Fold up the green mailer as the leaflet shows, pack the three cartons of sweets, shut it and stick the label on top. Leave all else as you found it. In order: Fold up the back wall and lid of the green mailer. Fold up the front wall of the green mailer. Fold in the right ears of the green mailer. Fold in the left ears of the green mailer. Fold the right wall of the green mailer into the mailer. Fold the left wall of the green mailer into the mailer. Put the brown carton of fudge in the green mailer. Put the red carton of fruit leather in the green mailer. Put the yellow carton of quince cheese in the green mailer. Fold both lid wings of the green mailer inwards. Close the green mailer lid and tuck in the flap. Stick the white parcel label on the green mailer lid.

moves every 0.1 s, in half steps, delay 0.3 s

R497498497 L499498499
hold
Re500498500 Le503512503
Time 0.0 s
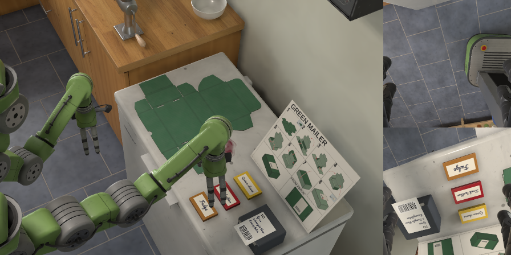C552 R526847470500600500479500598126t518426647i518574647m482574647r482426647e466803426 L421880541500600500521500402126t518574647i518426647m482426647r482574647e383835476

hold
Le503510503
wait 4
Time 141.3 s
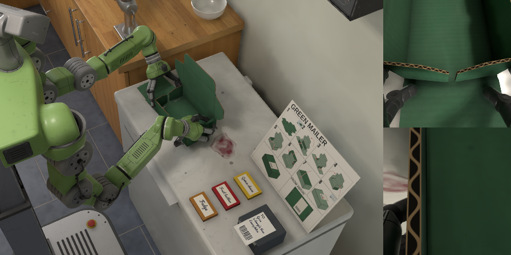C552 R530895562566557550442495581003t519489646i518508642m482510645r482491645e437873477 L491897601539574445416504447126t517579644i518429648m482455644r482554643e412848583

Rt499522489i500486493m500474485r500527484 Lt503492504
R496554484500506489500t499518492i500492496m500479489r500522488 Lt502495503
R496550484499506490500t499515494i500496498m500483492r500518491
R498544486498506491500t499513495i500498500m500486494r500515493
R498538486t499512495i500501500m500488494r500513494 Lt498503497
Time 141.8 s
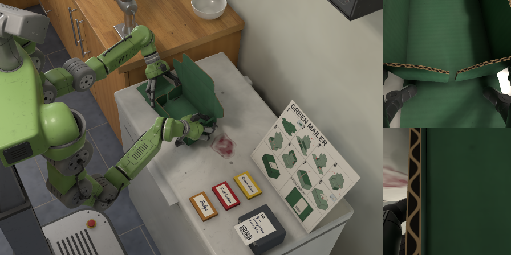C552 R530895562566556550441497581004t519489646i518509642m482510645r482490646e437873477 L490897601539573444415505447126t519579646i518428647m482455643r482554643e412848584

R496532484499504487500t499511495i500502500m500490495r500511494 Lt497503497
R495526486500504489500t499510496i500502500m500490495r500510495 Lt496503496
R496520487502504490500t499509497i500502501m500491496r500509496 Lt498498498
R496514493505502490500i500502501m500491496 Lt501494502
R499510496506502492500t500506498m500491497r500507497 Lt502494503r500498501
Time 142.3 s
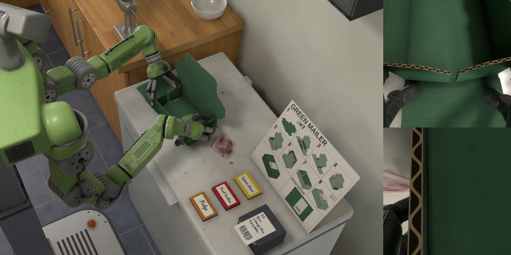C552 R530896562564561547442499581006t519490646i518512643m482511646r482490646e438873478 L491898602537573443415502447126t517582643i518430648m482457644r482556642e413847584

R500508497506500495500t500506497m500492497
R499508499i500501500 Lt502491505
Lt503490505
Lt504490505m500500501
Rr500506497 Lt504490505
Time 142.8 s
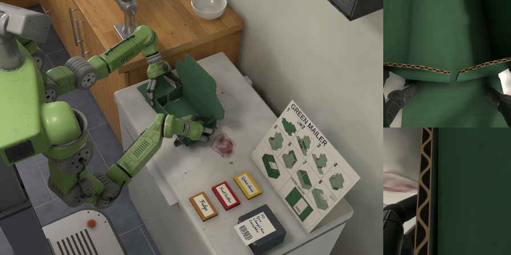C552 R530896561564562545443500582007t519491646i518514644m482512646r482491645e438873478 L491898601537573443415502448126t517580643i518430648m482456644r482556641e413847584

hold
R499512499 Lt501490505
R499518499
R499522499
R499528499
R499532499505498493500
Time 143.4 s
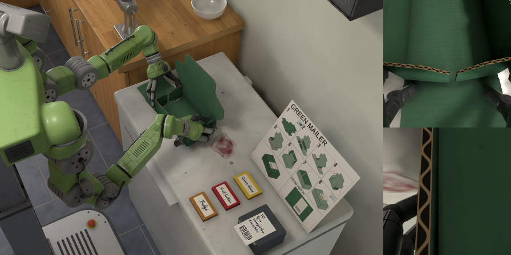C552 R530896561565561545443500582008t519491646i518515644m482512646r482491645e438873478 L491898601536573442414502448126t519579646i518429648m482455644r482555641e413847585

R499536499
hold
hold
R500536497t500504498m500495498r500505498
Rt500502499m500498499r500502499
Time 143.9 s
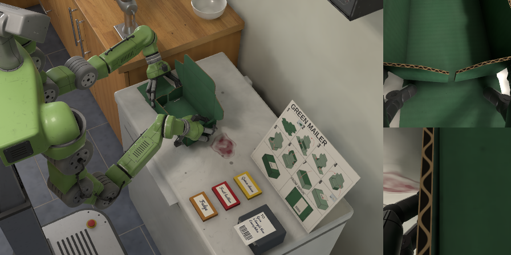C552 R530896561564562545442500582008t519490646i518515644m482512645r482490645e438872478 L491898601536573442414502448126t519578646i518428647m482454644r482554642e413847585

R499536499t500499500m500501500r500499500
Rt500499500i500502500m500501500r500499500
Rt500499500i500503500m500502500r500498500
Rt500498500i500503500m500503500r500498500
Rt500493500i500507501m500506501r500494500
Rt500485499i500514502m500512501r500488500
Rt500487500i500513503m500511501r500488501
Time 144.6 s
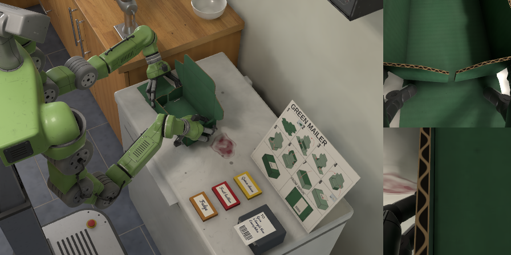C552 R529896561563563545442500581014t519487647i518517644m482514645r482487646e438872478 L491898601536573442414502448126t519578646i518428647m482454644r482554642e413847585

hold
Ri500502501m500504500
Ri500499500r500498500
Ri500497500
Ri500497500
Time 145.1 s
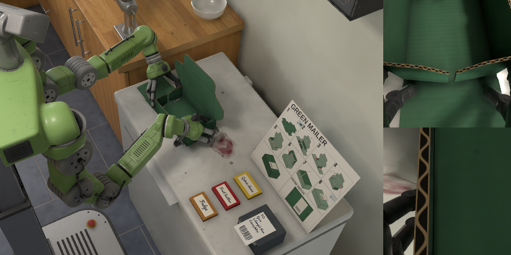C552 R529897561563563546441500581042t519473647i518531647m482526647r482474647e439872478 L491898601536573442414502448126t519578646i518428647m482454644r482554642e413847585

Rt500501500
R500536497
R501534499506502492500
R501522499499502501500
R500506497491502511500e509500510
R500494497487502518500
R499484499482502525500
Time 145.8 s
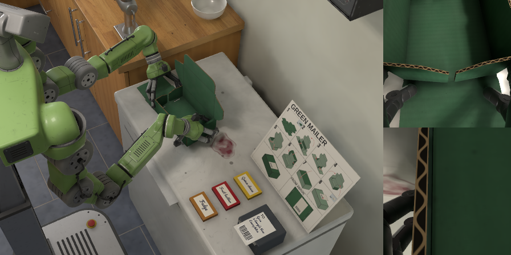C552 R529897561561566544441500581038t519473647i518527646m482527647r482473646e440872479 L491898601536573442414502448126t519578646i518428647m482454644r482554642e413847585

R497482500478500529500
R496488498475500534500
R494490497473500539500
R496492496472500540500
R496492496470500541500
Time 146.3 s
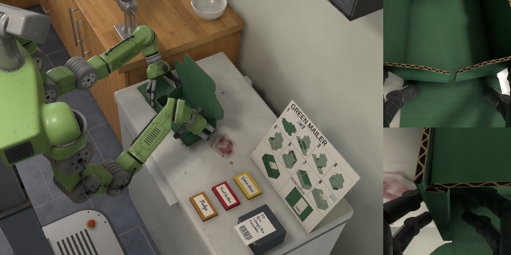C552 R527894560542586530442500582038t519473647i518527647m482527647r482473646e450865489 L491898601536573442414502448126t519578646i518428647m482455644r482554642e413847585

R497492497473500539500
R500494497483500523500
hold
hold
R501502501500500503500
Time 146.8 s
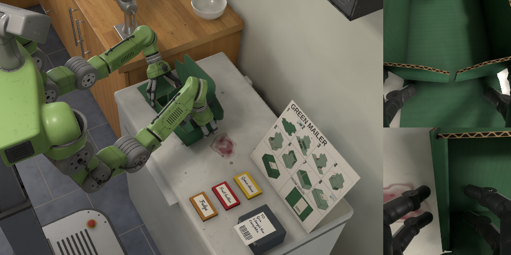C552 R524893558513599509442500582038t519473647i518527647m482527647r482473646e463851501 L491898601536573442414502448126t519579646i518429648m482455644r482555641e413847584

hold
hold
R500474497494498505500e512484510 L496526490t499499500i500503501m500501501
R496446493488496514500i500499500m500499500r500501500e525464521 L496518493i500501500r500500501
R490442493488484514500e520452519 L497508494t500501500i500499500m500500501r500501500e496508496
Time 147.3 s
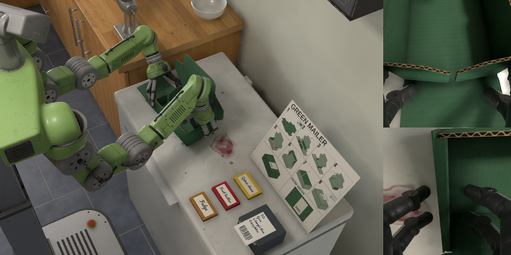C552 R524893558511599508442500582038t519473647i518527647m482527647r482473646e464850501 L491898601536573442414502448126t519579646i518429648m482455644r482554641e413847585

R480452494490468509500e507474507 L494500497t501501500m500498500r500502500e494502497
R469470496491448502500i500499500 L481494509501494501500t501501499i500498499m500497500r500502499
R462490497494432497500 L468486524504490504500t501502499i500498499m500496500r500503500
R458498498496426493500 L460478537508490506500t500505497i500494497m500492501r500506501
R460500498499424493500 L459476541512492508500t500508494i500488493m500483502r500514503
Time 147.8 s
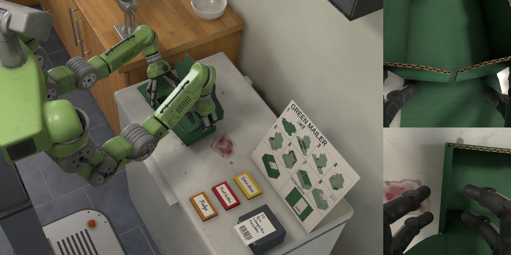C552 R520881557503600500424502566037t519473647i518527647m482526647r482474646e466844505 L490897602536574443415501447126t519580645i518427647m482454644r482556642e411848584

R462502500499424493500 L462476538517496512500t499511491i500483489m500478503r500522501
R462504500499426493500 L470476533516498515500t499514487i500480487m500470494r500526494
R463504499499426493500 L482486519511500509500t500512489i500483489m500473489r500520491
R463502499497424494500 Lt500506494i500491494r500511493
R465502500497426494500 Lt500498500i500499499
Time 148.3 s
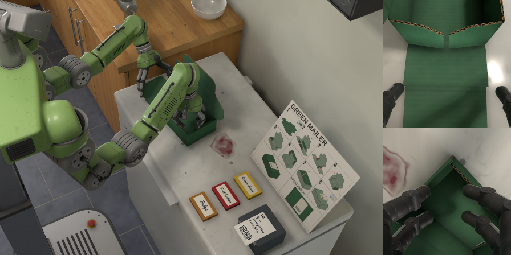C552 R510881557509600503400509500037t519473647i518526646m482526647r482474646e458851502 L480891613533583455419500442126t518594635i518410637m482428646r482580642e408844584

R466502499499432493500 Lt500495503i500503502m500496498
R479502498499458496500 Lt500495504i500505502
Lt500495504i500505502
R499500499 Lt500496504i500505503
R500500497501500501500 Lt500496503
